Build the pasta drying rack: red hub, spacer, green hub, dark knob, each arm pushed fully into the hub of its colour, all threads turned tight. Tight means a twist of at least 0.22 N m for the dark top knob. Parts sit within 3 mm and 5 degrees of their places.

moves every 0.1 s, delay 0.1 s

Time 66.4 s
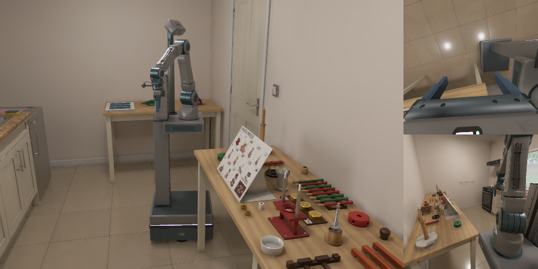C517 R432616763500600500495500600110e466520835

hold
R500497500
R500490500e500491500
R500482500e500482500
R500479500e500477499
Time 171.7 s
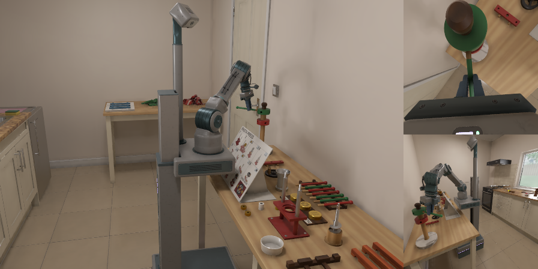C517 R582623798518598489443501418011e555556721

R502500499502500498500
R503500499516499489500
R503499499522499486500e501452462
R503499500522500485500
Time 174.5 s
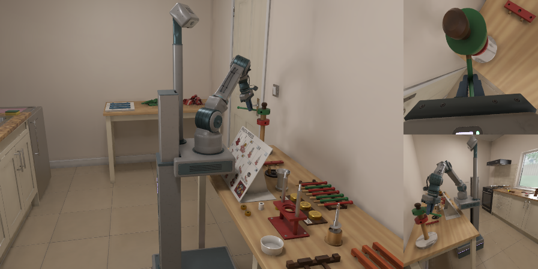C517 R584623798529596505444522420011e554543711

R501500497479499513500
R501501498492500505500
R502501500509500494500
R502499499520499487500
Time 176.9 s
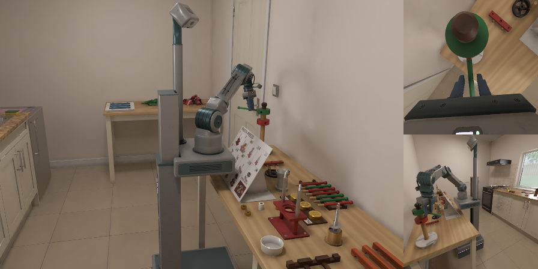C517 R585623796517598488444499417029e556553718

R498499500
R497489501
R495479501500501500500
R495475489500506500500
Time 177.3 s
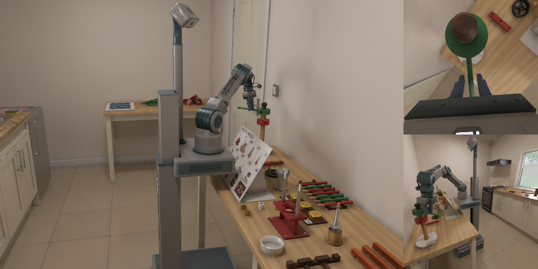C517 R584620797517598488443499417029e554552718

R497478473500512499500
R504483452499519499500
R508489438499525499500
R512498431499530500500
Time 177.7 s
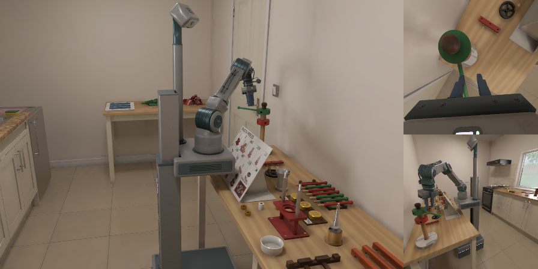C517 R583613787516598485432500427029e554543711

R514504430499531500500
R517511432499532500500
R519516434499531500500
R521521436499531500500
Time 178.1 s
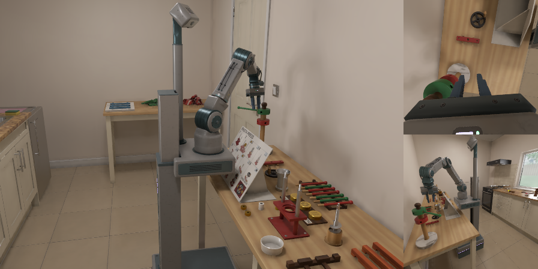C517 R588614759509597479408500462029e553529693

R522524438499530500500
R523527441499530500500
R524529443499529501500
R526532444499529501500
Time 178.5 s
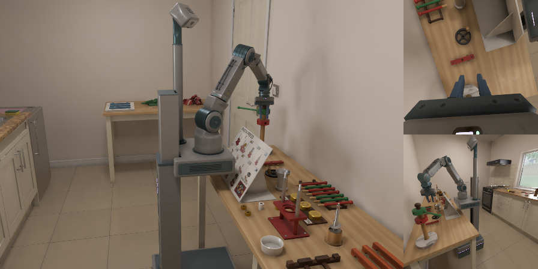C517 R597625730498597476400500510029e555525680

R527533445499528500500
R527535447499527500500
R527535448500526500500
R528536449500526500500
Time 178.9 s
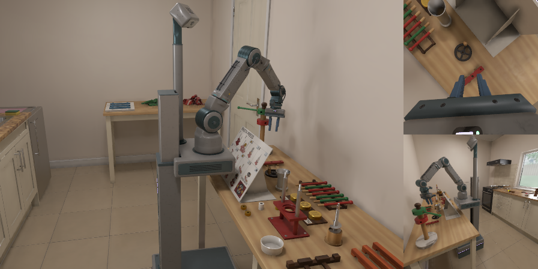C517 R606637711489597478410500543029e561527676

R529536450500525500500e530518483
R529537451499524500500e532521482
R530537451500523500500e531524481
R530537451500522500500
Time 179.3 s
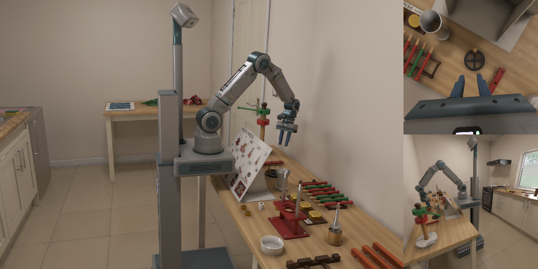C517 R619654687480597483434499575029e576537667

R531536451500521500500
R531535450500520500500
R531534449500519500500
R531532450500518499500
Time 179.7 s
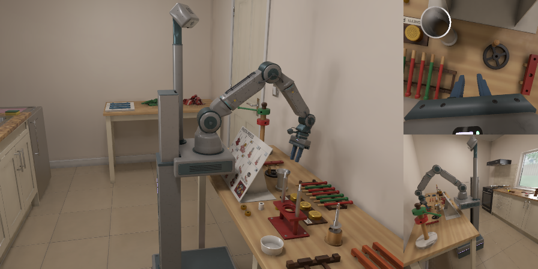C517 R631669666475596490460499591029e588549657

R529528453499515499500
R523521461499511500500
R516513472500507500500
R509506485500504499500
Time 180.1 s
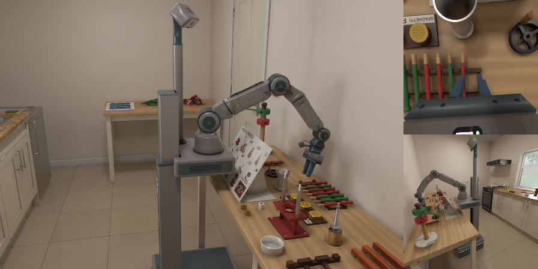C517 R640679650474596494477500597029e594559650

R503501495500501499500
R500500500
hold
R500502500
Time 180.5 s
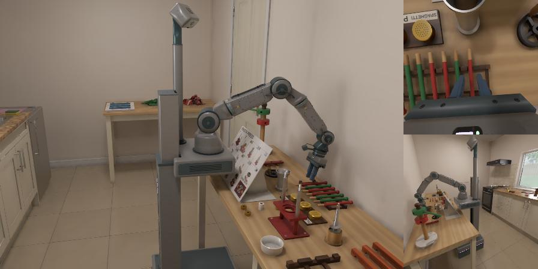C517 R642680646474597495480499598029e595561648

R499510500
R499520500
R499524500
R500520500
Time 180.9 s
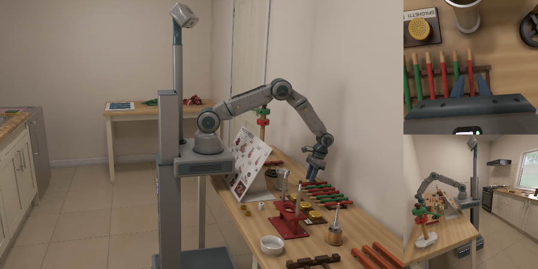C517 R642685646474597495480499598029e597566648

R500513500
R500508500500500500471
hold
hold
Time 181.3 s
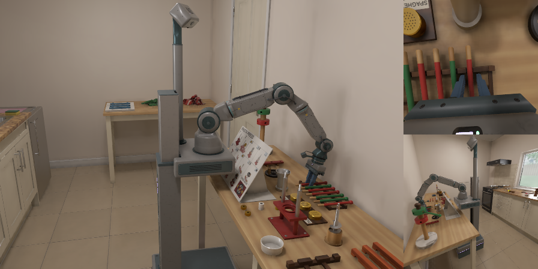C517 R642690646474596495480499598011e598568648

hold
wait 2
R500490500500498500500
R499478502500495500500
R493468512500484499500
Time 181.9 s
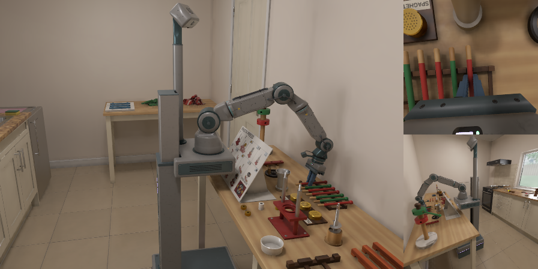C517 R642687646474597494477499597011e597565648

R485465524500472500500
R478462537500464500500
R473460544500462500500
R470461549501462500500
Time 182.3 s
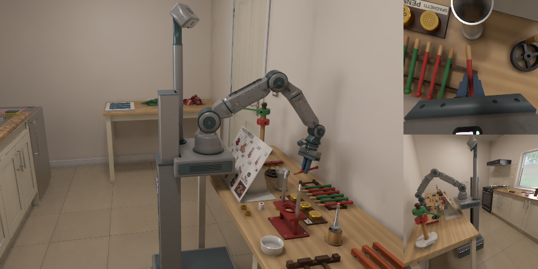C517 R636674657479597486442500581011e591554654

R469464551501462500500
R468468552500463500500
R467470553500463500500
R466472554501463500500
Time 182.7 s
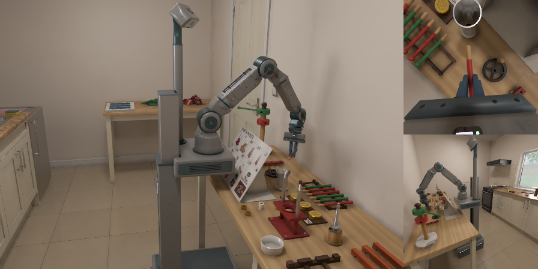C517 R622658681492597477406500534011e575535666

R466475555501463500500
R466478556500463500500
R465481558500462500500
R464485558500462500500
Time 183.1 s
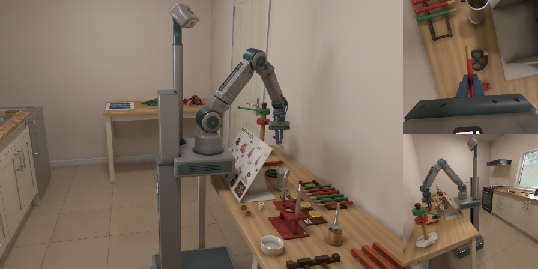C517 R610649701503597476401500488011e566529672

R463489558500462501500
R464492560500462500500
R464495561500461500500
R464498562500461500500
